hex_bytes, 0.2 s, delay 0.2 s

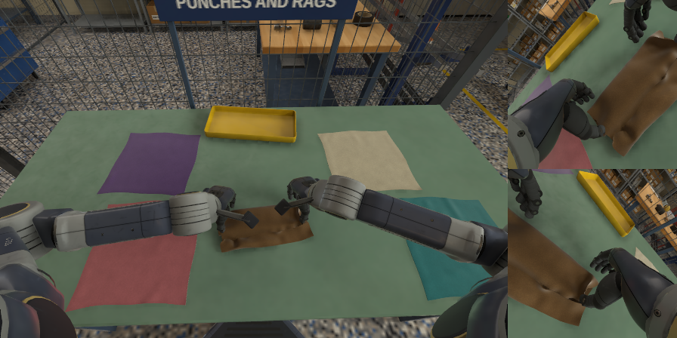R 122 569 306, 2 100 -5, -23 6 97, 63, tips 15 8 124, 21 85 125, 4 85 126, -12 86 122, -28 88 109. L -76 569 279, -1 100 -5, -19 -5 -98, 62, tips 15 -8 124, 21 -85 125, 4 -85 125, -13 -86 121, -28 -87 109. Base. Head 0 52. Camera 1452, 0 79 61, 100 0 0

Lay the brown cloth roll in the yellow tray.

80380384D80080080059B8008008008008008008008008008008008008008008008007FF84E8008008005B0800800800800800800800800800800800800800800800800800800800800
